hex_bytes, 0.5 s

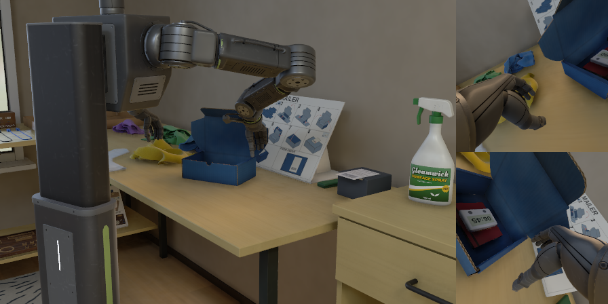R 86 366 1706, 11 99 2, 16 -4 99, 80, tips 13 -7 104, 18 85 105, 3 85 105, -10 85 102, -23 85 87. L -270 351 1865, 14 98 -10, -56 0 -83, 45, tips 13 -11 105, 18 -68 105, 3 -68 106, -10 -69 102, -23 -70 92. Base. Camera 478, 0 21 98, 100 0 0

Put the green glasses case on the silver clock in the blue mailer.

2545AA8E97706E744203B8008008008008008008008008008008008008008008008058017FF80080080072D800800800800800800800800800800800800800800800800800800
